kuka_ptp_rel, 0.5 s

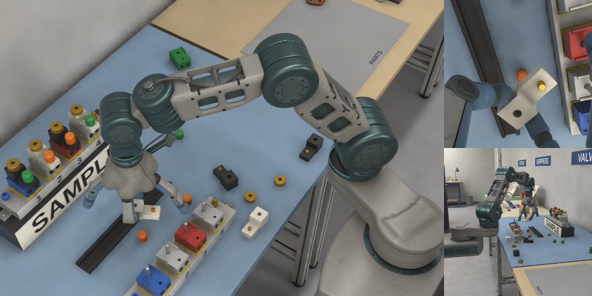R joints 22 -68 32 77 2 70 -76, 533 265 118, 1 0 -100, -52 86 -1, 24, tips 0 -21 157, 98 0 156, 0 22 157, -98 0 155. Torso joints 576. Base. Camera -19 742 1149, 37 -52 -77, -82 -57 0

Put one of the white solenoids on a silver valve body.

PTP_REL {A1 -0.72, A2 -10.32, A3 -9.60, A4 11.77, A5 0.20, A6 -2.23, A7 38.40}
GRIP(9.7)
